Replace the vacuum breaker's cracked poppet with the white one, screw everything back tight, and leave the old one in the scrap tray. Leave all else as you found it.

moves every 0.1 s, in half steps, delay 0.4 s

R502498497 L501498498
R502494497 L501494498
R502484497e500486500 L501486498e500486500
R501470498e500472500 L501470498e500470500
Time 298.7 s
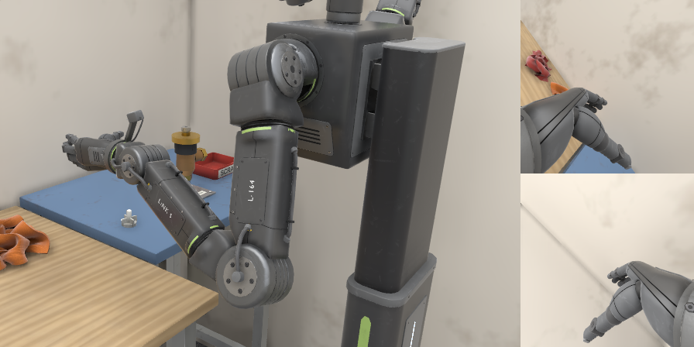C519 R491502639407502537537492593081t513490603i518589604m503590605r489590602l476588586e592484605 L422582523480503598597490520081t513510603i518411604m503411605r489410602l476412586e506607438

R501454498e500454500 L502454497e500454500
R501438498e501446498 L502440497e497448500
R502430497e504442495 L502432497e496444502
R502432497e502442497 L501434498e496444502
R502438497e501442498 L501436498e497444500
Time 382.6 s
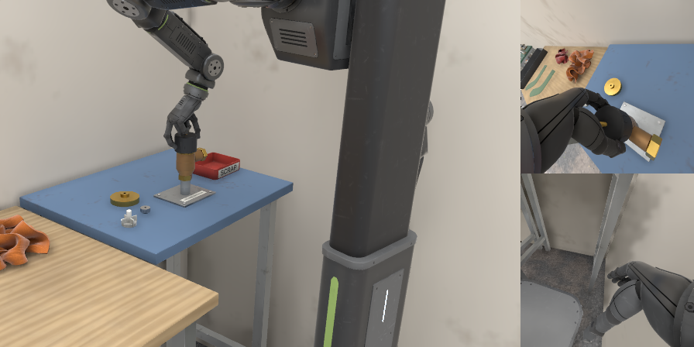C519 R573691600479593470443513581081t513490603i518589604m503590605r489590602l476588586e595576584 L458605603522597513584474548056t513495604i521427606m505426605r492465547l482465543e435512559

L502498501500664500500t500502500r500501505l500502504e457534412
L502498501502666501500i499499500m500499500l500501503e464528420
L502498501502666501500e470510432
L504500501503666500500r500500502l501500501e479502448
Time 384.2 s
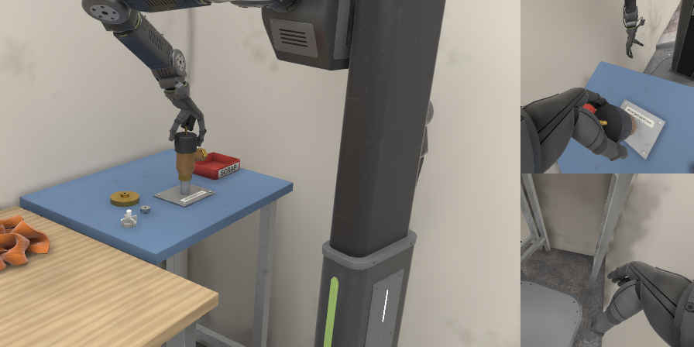C519 R573691600479593470443513581081t513490603i518589604m503590605r489590602l476588586e595576584 L458605603476596486416472453067t512501604i520421606m505421605r492466556l482467549e427515543

L495500494500670500500
L492500494499668502500e530482554
L492498497499668502500e528470550
L491500499499668502500e526462546
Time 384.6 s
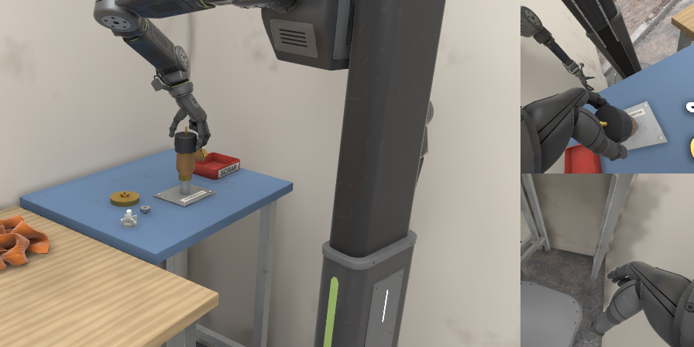C519 R573691600479593470443513581081t513490603i518589604m503590605r489590602l476588586e595576584 L458605603476596510410474535067t512501604i520421606m505421605r492467556l483468550e431518550

L493498500499642502500
L494500498499594502500
hold
hold
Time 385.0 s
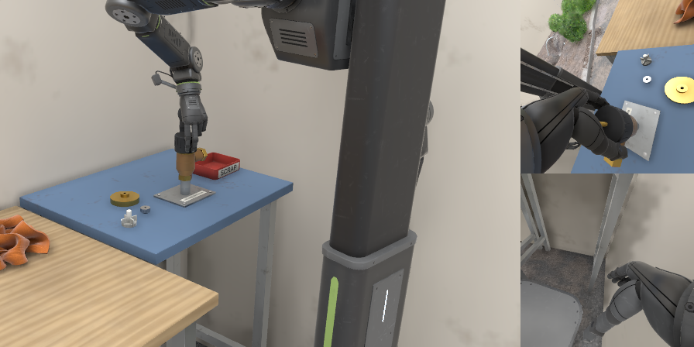C519 R573691600479593470443513581081t513490603i518589604m503590605r489590602l476588586e595576584 L458605603493596525472474592067t512501604i520421606m505421605r492467556l483468550e435516558

hold
hold
hold
Lt500495500i500503500m500505500
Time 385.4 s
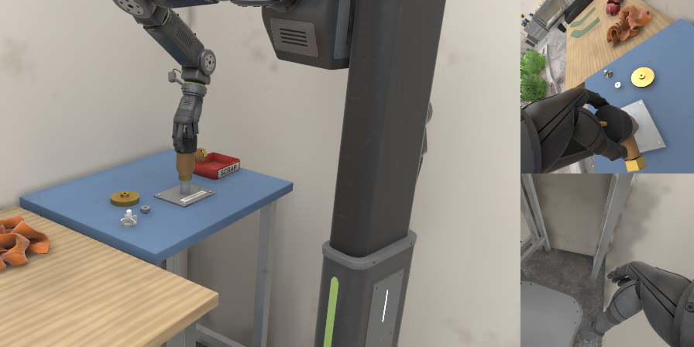C519 R573691600479593470443513581081t513490603i518589604m503590605r489590602l476588586e595576584 L458605603508597525530474592067t512501604i520421606m505421605r492467556l483468550e437511562

L500500497500496500500
L501500496500492500500t500495500i500503500m500505500
L501500496500484500500t500495500i500503500m500505500
L502498497500462500500t500501500i500503500m500502500
L502498497500436500500t500501500i500503500m500499500
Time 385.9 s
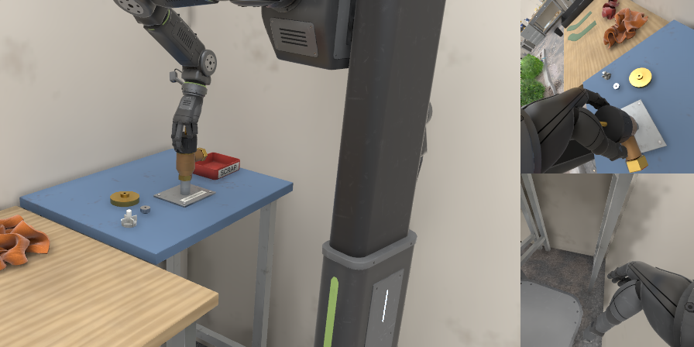C519 R573691600479593470443513581081t513490603i518589604m503590605r489590602l476588586e595576584 L458605603509597524532474591065t512500605i520422606m505422605r492467556l483468550e437511562

L504500498500400500500t500499500i500499500m500501500e492516487
L504500498500370500500t501491500i500501500m500504499r500500499
L504500501500350500500t501484500i499504500m500507499r500500497l500500498
L504498501500340500500t502481499i499507500m500509499e474514457
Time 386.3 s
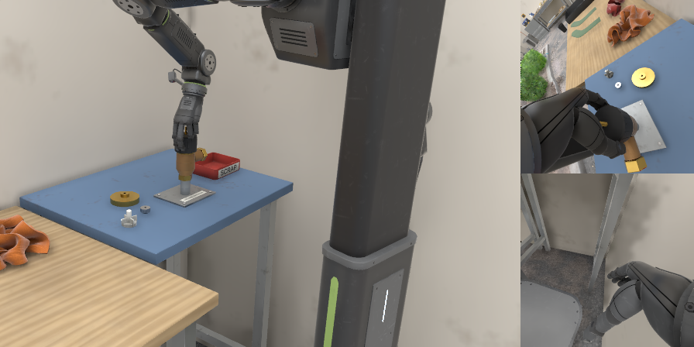C519 R573691600479593470443513581081t513490603i518589604m503590605r489590602l476588586e595576584 L458605603507597525525474593058t512496604i520426606m506426606r492467556l483468550e437512562

L502500501501336498500t503483499i499507500l501500498
L502498501501334498500t503483499i500508500m499509499r500500498l501500498e469500448
L502498501501334498500r500500498
L500498503501334498500r500500498l500500498e468484445
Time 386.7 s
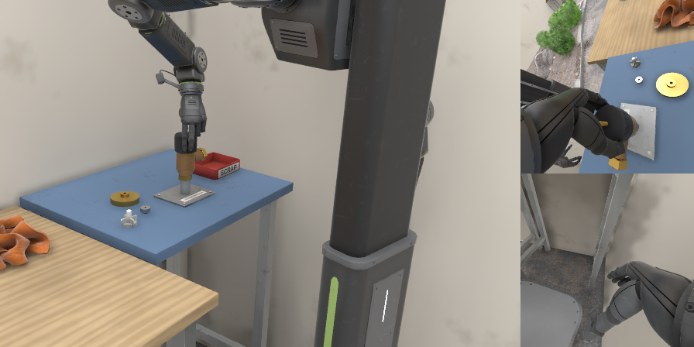C519 R573691600479593470443513581081t513490603i518589604m503590605r489590602l476588586e595576584 L458605603491597524468474591056t511495604i520426606m506427605r492467555l483468550e435515559

L499500502503334500500i499508500r500500498l500500498
L499500502503334500500
L497500500501336498500t504483499r500500498l500499498e479474460
L497500500501338498500e480506446
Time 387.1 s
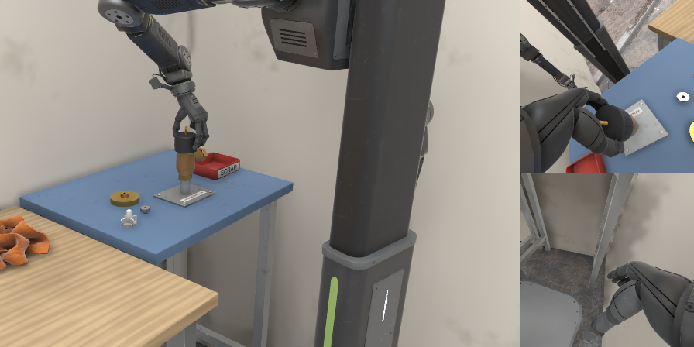C519 R573691600479593470443514581081t513490603i518589604m503590605r489590602l476588586e595576584 L458605603475596509410474534054t511494605i520426606m505427605r492467552l483468547e431516551

L497500500501338498500
L496500499503338500500r499499499l500499499
L496498499504336501500
L494498498503334502500
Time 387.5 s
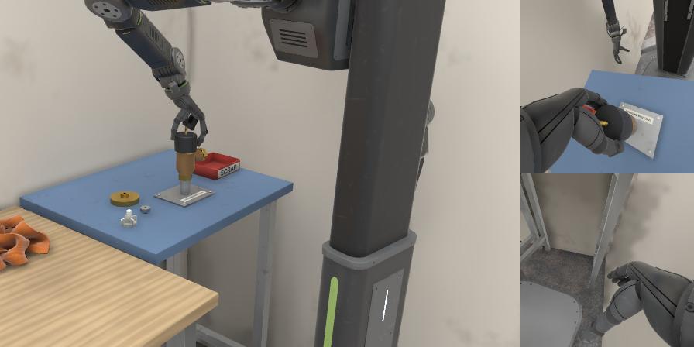C519 R573691600479593470443513581081t513490603i518589604m503590605r489590602l476588586e596576584 L458605603476596486417473451054t511493605i520426606m505427605r492467550l483467545e427512544

L494498498503332502500
L495500496503332502500t504484499m501510499r500499499l500499499e521560505
L496500495500332503500e520528537
L496500495500332503500e520488571
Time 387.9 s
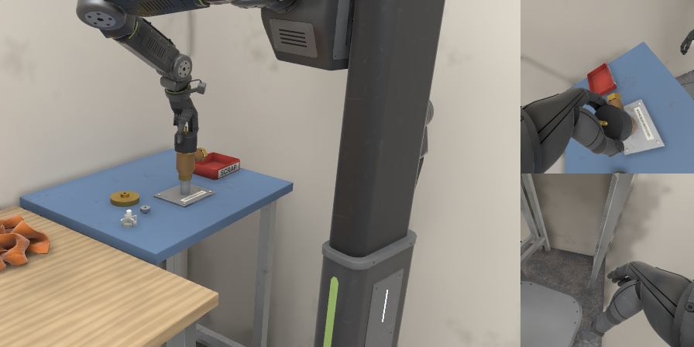C519 R573691600479593470443514581081t513490603i518589604m503590605r489590602l476588586e595576584 L458605603496596473482473405054t511493605i519426605m504427605r492466548l482466543e425518536

L499500494499334502500e523456598
L499500494499334502500e528434609
L500498493499334502500e537424613
L500498493498340503500e543420608
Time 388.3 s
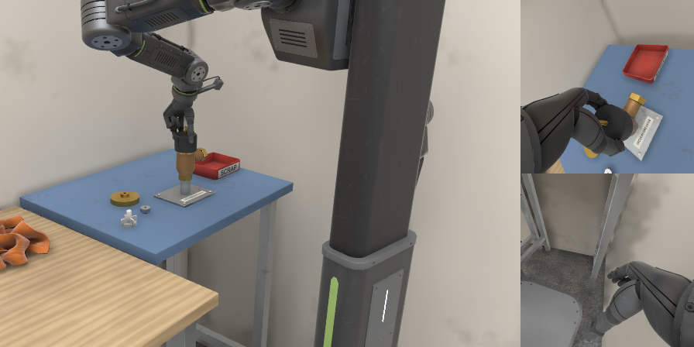C519 R573691600479593470443513581081t513490603i518589604m503590605r489590602l476588586e595576584 L458605603518596480563473427054t512493605i520426606m505427605r491465548l482465543e427527535

L499498494498378503500e535442577
L498498496499426502500
Li499509500r500499499
hold
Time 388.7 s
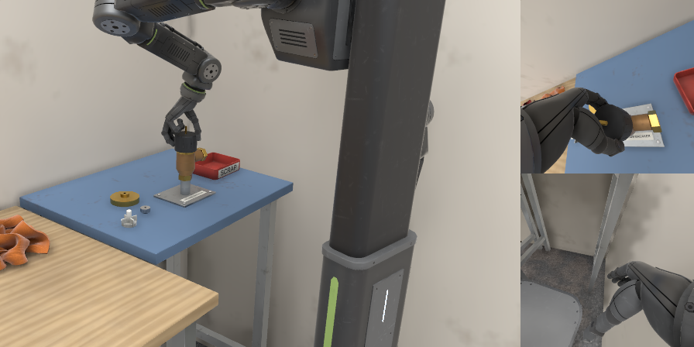C519 R573691600479593470443513581081t513490603i518589604m503590605r489590602l476588586e595576584 L458605603527596501596473502054t512493605i520426605m505427605r492465547l482465542e431519549

L496500499498496499500
hold
L497500500
hold
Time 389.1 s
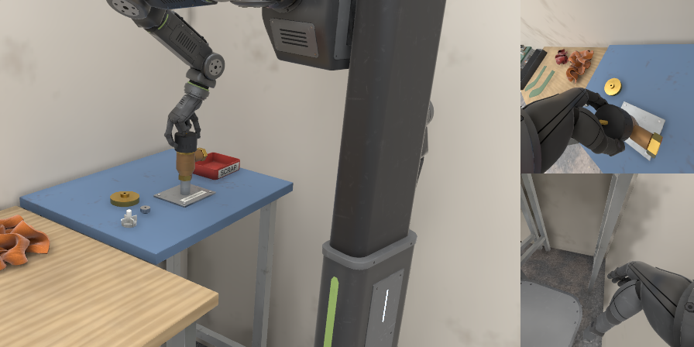C519 R573691600479593470443513581081t513490603i518589604m503590605r489590602l476588586e595576584 L458604603522597514583474550054t512493605i520426606m505427605r492465547l482465542e435512559

Lt502487499i499507500m500507499
L498500499501502498500t501495500i500503500m500503500
L498500499501506498500t500501500i500499500m500499500
L497500500500526500500t500501500
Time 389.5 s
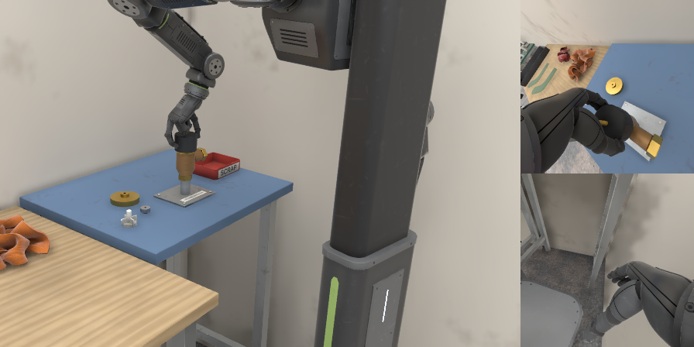C519 R573691600479593470443513581081t513490603i518589604m503590605r489590602l476588586e595576584 L458604603521597514581475552054t512493605i520426606m505427605r492464547l482465542e435512559

L497500500500550500500t500501500i500498500m500498500e499482502
L496500502500588500500t500502500i500498500m500498500
L498500503500622500500t500503500i500496500m500496500
L499500502500648500500t500503500i500498500e474492461
L500498503500660500500t500503500r500500501l500501501e460520429
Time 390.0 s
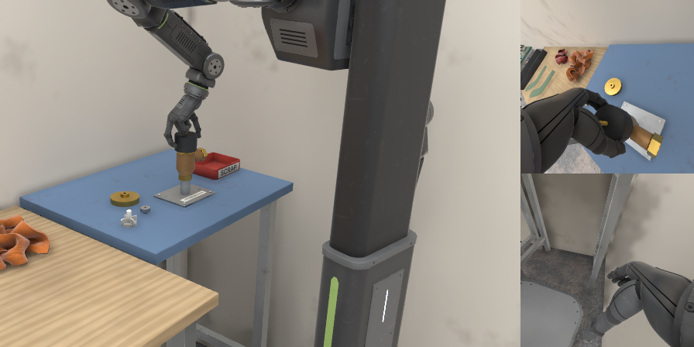C519 R573691600479593470443513581081t513490603i518589604m503590605r489590602l476588586e595576584 L458604603523597512585474547058t512496605i520425605m505426605r492464547l482465542e435512559

L503498502500664500500r500501503l500502504e456534414
L502498501502664501500r500502506l500501503e461526418
L502500501503664500500i500499500r500500504l501502503e468514428
L503500502503666500500r500500502l501501504e477506444
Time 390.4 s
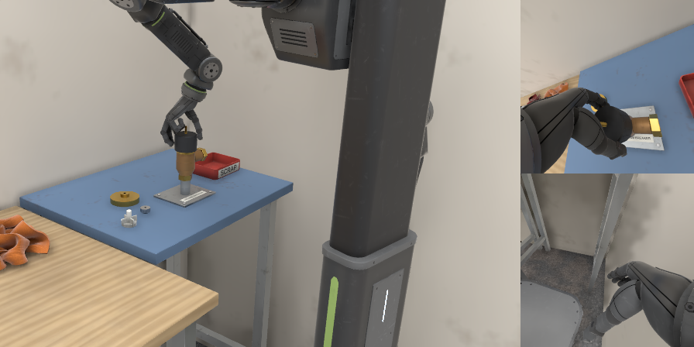C519 R573691600479593470443513581081t513490603i518589604m503590605r489590602l476588586e595576584 L458605603526597496596474488064t512499605i520422606m505422605r492464547l482465542e433508557

L504500501503666500500r500500502e483502456
L503500500503664500500e491488481
L504498498504658498500r500500502
L502498501504650498500r500500502l500500501e507472527
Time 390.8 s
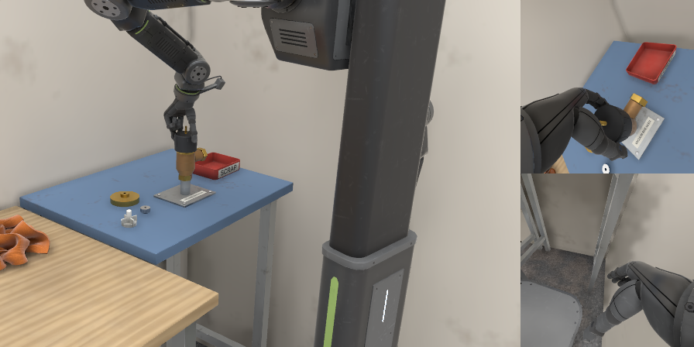C519 R573691600479593470443513581081t513490603i518589604m503590605r489590602l476588586e595576584 L458604603514596477552473419066t512500605i520421606m505421605r492466552l482467546e427512545

L500498503504646498500e504512505
L500498500503650500500
L501498496501658498500
L503498492501666496500
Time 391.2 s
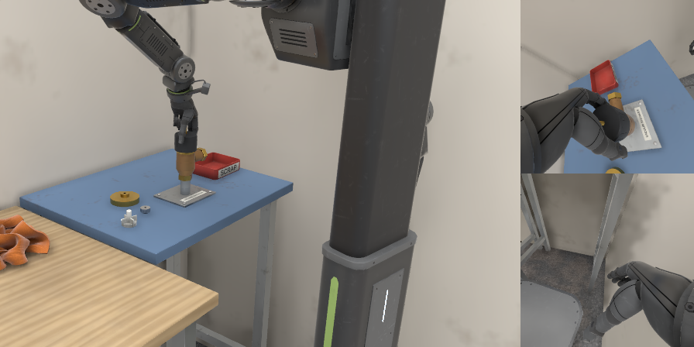C519 R573691600479593470443513581081t513490603i518589604m503590605r489590602l476588586e595576584 L459605602492596474471472408067t512500605i520421606m505421605r492466554l482468549e426511541

L505498494501642496500
L505498496501594496500
hold
L498500499
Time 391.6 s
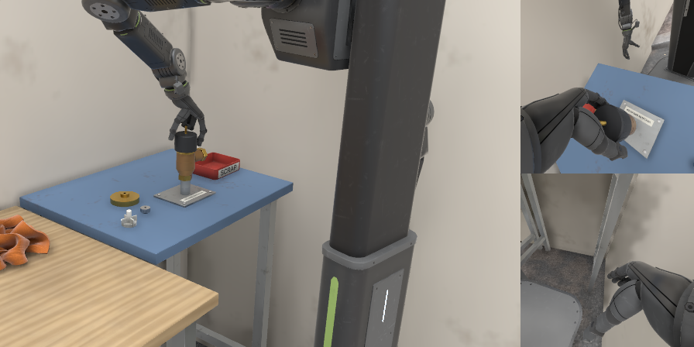C519 R573691600479593470443513581081t513490603i518589604m503590605r489590602l476588586e595576584 L458605603475596488414472457067t512500605i520421606m505421605r492466555l482468550e427513543

hold
L498500499500502500500
hold
hold
